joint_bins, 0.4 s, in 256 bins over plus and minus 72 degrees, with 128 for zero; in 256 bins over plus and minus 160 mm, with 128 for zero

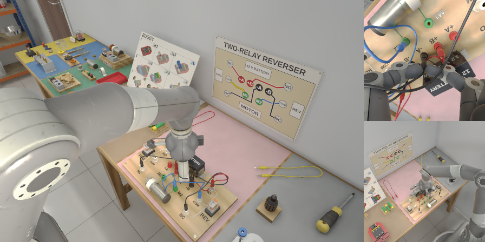R joints 52 27 58 110 -46 68 -47, 545 -40 914, 0 0 -100, 68 73 0, 4, tips 0 -16 157, 30 118 163, 0 12 159, -30 117 163. Torso joints 650. Base. Camera 212 -388 1553, 52 54 -66, 70 -72 -3

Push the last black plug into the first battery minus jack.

128 128 128 128 128 128 128 27 128 126 128 128 130 126 128 128 128 128 129 128 128 128 128 128
